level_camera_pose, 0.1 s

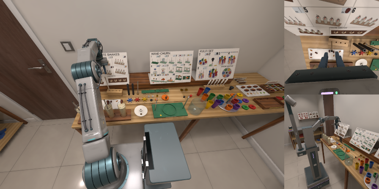R -325 472 701, 0 100 -1, 98 0 18, 24. Base. Head -95 47. Camera 736, 0 73 69, 100 0 0
R419618425500600499598500518024 B500500500 E500500

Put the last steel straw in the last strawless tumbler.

R419623425500600499598500518024 E501500
